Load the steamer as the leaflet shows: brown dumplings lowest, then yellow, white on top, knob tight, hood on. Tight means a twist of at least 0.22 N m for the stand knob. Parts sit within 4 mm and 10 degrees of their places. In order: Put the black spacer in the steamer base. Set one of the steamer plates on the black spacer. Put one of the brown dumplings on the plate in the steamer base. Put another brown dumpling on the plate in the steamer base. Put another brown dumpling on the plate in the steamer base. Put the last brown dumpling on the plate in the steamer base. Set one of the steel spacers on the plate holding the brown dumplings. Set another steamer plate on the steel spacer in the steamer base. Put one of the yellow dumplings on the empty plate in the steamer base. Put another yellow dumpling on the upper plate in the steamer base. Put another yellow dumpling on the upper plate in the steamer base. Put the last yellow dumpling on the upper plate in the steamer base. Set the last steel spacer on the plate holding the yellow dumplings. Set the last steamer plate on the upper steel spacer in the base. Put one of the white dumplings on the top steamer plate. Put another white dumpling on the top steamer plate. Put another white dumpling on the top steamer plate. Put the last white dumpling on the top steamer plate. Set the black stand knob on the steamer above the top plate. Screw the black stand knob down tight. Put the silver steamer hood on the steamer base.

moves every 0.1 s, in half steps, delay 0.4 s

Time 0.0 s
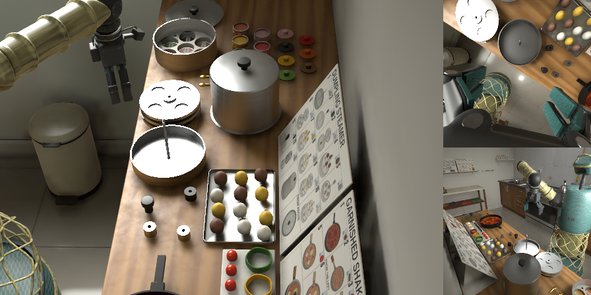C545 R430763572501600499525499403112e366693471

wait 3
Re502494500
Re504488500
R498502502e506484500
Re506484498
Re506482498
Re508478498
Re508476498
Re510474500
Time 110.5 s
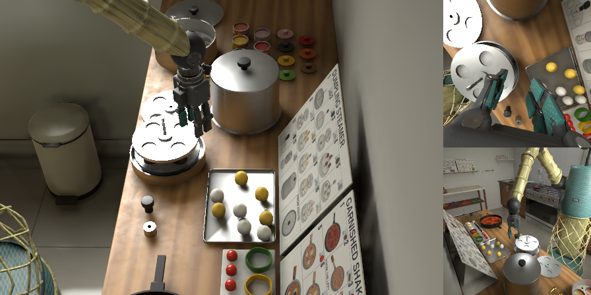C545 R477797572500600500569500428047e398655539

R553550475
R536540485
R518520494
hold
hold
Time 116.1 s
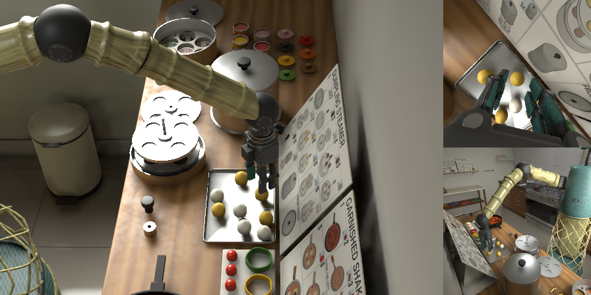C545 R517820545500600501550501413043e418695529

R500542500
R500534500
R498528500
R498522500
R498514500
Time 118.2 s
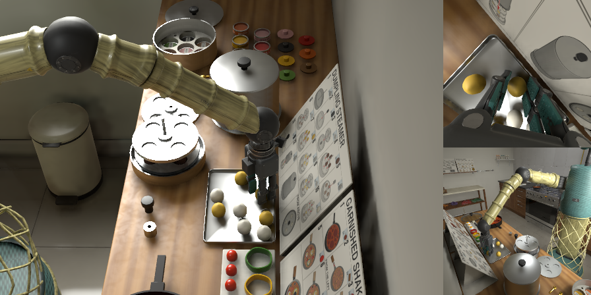C545 R517831545500600500550500413033e420703531

R498464500500500500490
hold
hold
hold
R500498502
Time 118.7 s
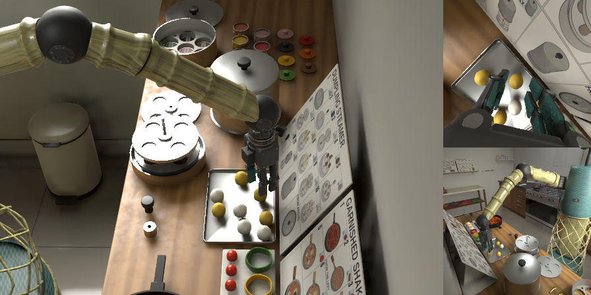C545 R517820545500600500550500413043e418695530

hold
hold
hold
R498498500500510500511
R496496500500518500500
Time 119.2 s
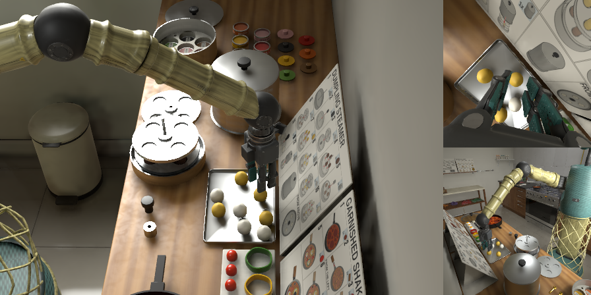C545 R517819545500600500550500413033e417694530

R496496500500518500500
R498502500500516500500
R500510500500512500500
R498516500500510500500
R498510500
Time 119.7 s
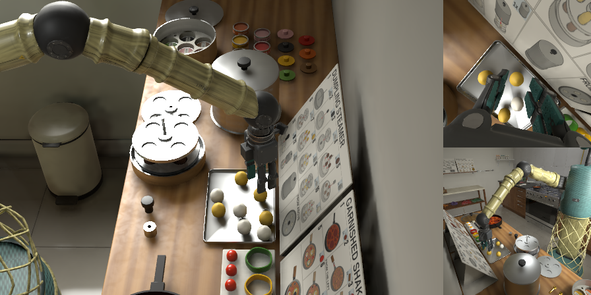C545 R516819545500600500542500409044e417693531

hold
hold
hold
R500520502
R500538502
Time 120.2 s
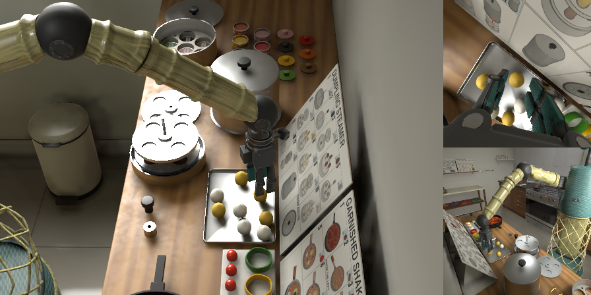C545 R516821544500600500534500406044e418695532

R500540502
R500532502
R498528500
R498522500
R498514500
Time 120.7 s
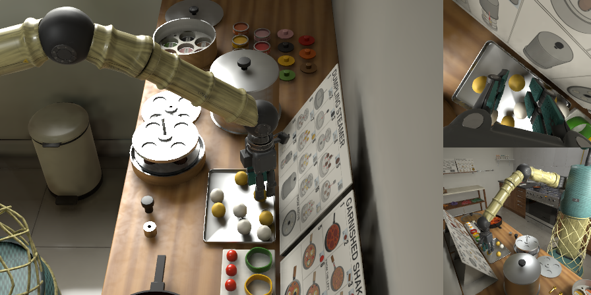C545 R516827544500600500534500406044e419698532

Re502504494
hold
hold
R500504500500500502489
hold
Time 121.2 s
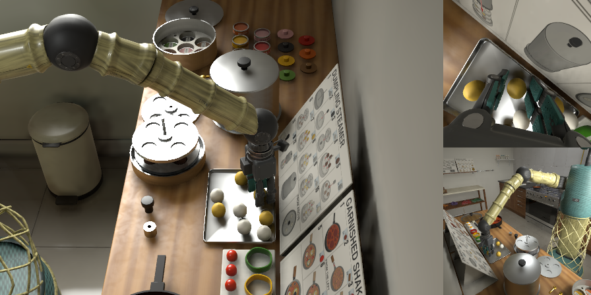C545 R516832544500600500534500406044e420702533

hold
hold
R498506502
hold
hold
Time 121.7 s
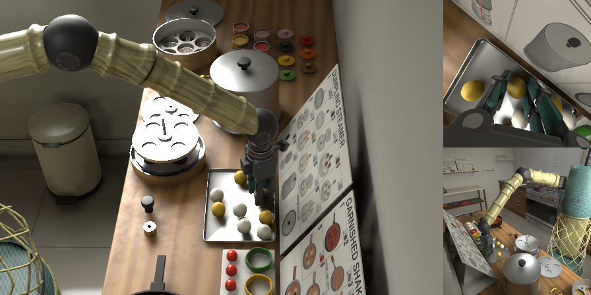C545 R516832544500600499533499406034e420703532

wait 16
R498502502
R498486502
R498466502
R500446502
R498442500
R498462500
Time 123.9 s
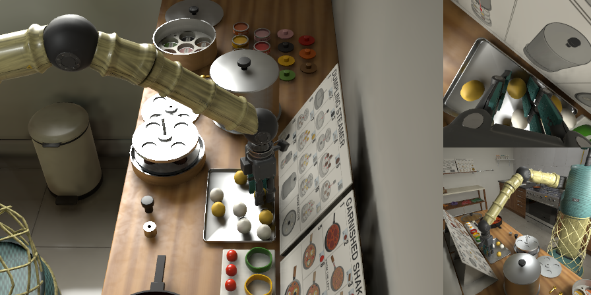C545 R516832544501600499533499406034e420702532

R500488500
hold
hold
R480490519500496500500
R459482537500494500500
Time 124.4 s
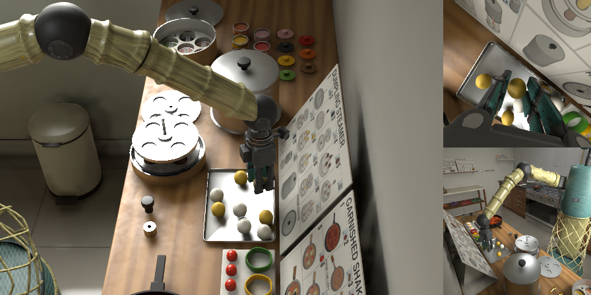C545 R516820545500600500534500406033e418694531

R443476553500490500500
R434474562500488500500
R428472566500486500500
R426472568500486500500
R426472568500486502500
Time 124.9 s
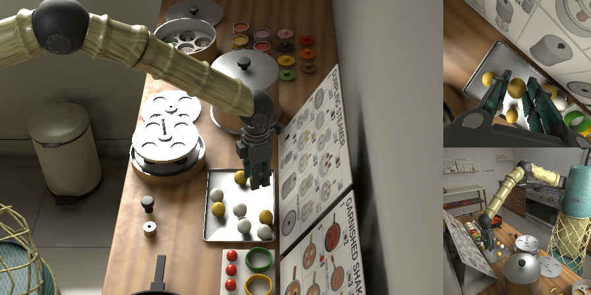C545 R512819548500600500536500407033e416690533

R426472570500486502500
R426472570500486502500
R428474568500486502500
R434480562500488500500
R439484556500488500500
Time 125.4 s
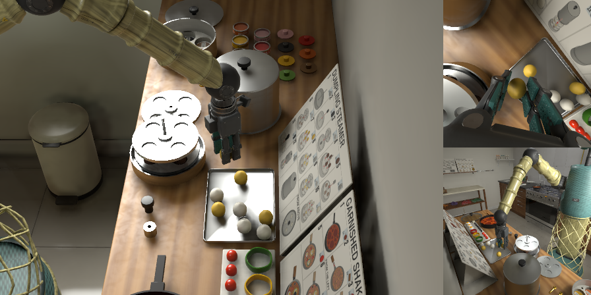C545 R493812566500600500548500412033e408672541

R443486551502488502500
R449488547502490502500
R459494539500492502500
R469504531
R482520516500498500500
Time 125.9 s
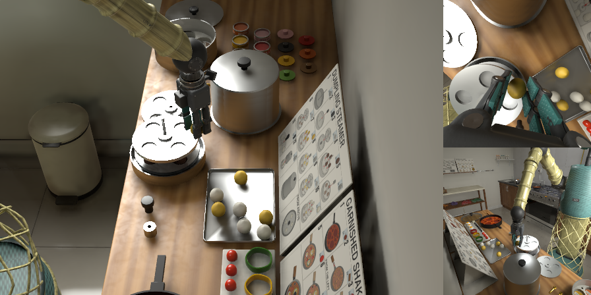C545 R473806584501600500558499419033e399659551

R494532504
R498534500
R500528500
R500516500
hold
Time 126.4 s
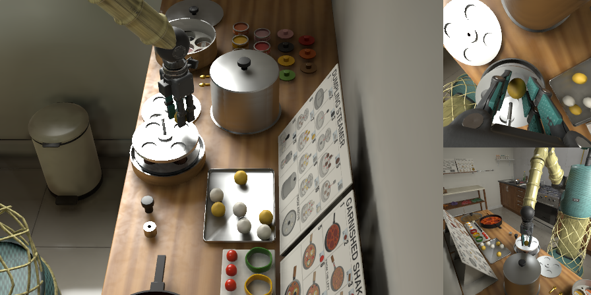C545 R463806593500600500563500423033e396656557

hold
hold
hold
R498500502500500500510
hold
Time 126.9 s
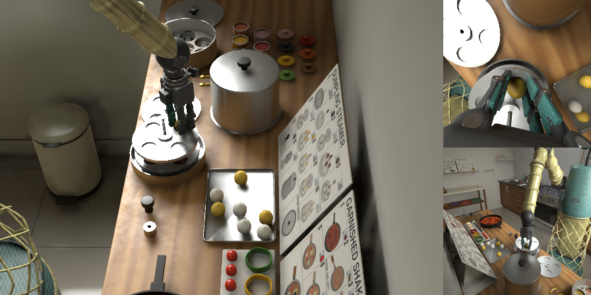C545 R463813593500600500563500423033e398660558

R500498500
hold
R500496500
R500476500
R500454500
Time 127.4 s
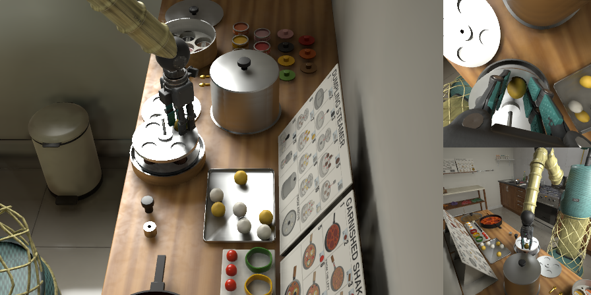C545 R463813593500600500563500423043e398660558

R506452494500496500500
R516464488500492500500e497488468
R533488473500486502500e513508458
R547506461500480500500e525524455
R549512459500478500500
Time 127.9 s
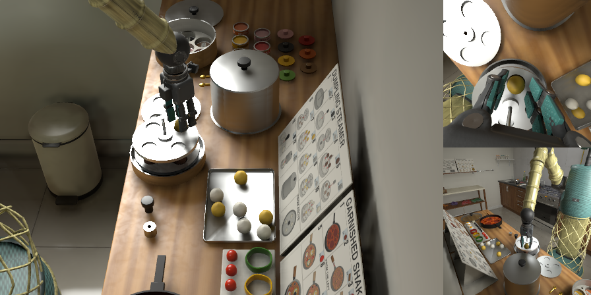C545 R463808593500600500563500423043e396656557

R545512463500480500500
R551518459500478500500
R561528448500472498500
R571538440500468498500
R574542438500468500500
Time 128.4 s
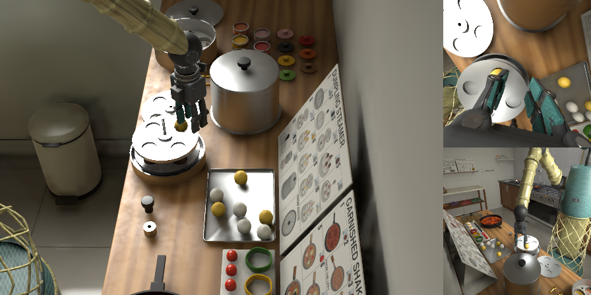C545 R473804585500600500574500433043e400659546

R573544440500470500500
R567542446500472498500
R553534457500476498500
R539524467500482498500
R522512483500490498500
